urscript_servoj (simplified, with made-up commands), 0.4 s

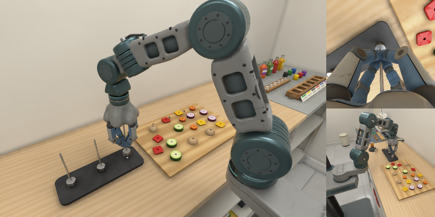R joints 6 -31 20 101 0 59 -167, 579 144 89, 1 0 -100, -98 -20 -1, 0, tips 0 -8 157, 8 0 157, 0 9 158, -9 0 157. Torso joints 582. Base. Camera 115 343 516, 67 -53 -52, -62 -78 -1
servoj([0.1059, -0.5373, 0.3542, 1.7594, 0.0041, 1.0227, -2.9175])
rq_move(255)
set_thumb([0.000, -0.008, 0.157])
set_index([0.008, 0.000, 0.157])
set_middle([0.000, 0.009, 0.158])
set_ring([-0.009, 0.000, 0.157])
set_torso([0.582])
set_base([0.000, 0.000, 0.0000])

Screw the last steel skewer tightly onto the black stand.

servoj([0.1024, -0.5423, 0.3642, 1.7728, 0.0041, 1.0042, -2.9104])
set_thumb([0.001, 0.016, 0.140])
set_index([-0.025, 0.002, 0.132])
set_middle([0.000, -0.027, 0.131])
set_ring([0.023, 0.000, 0.132])
set_base([0.000, 0.000, 0.0003])
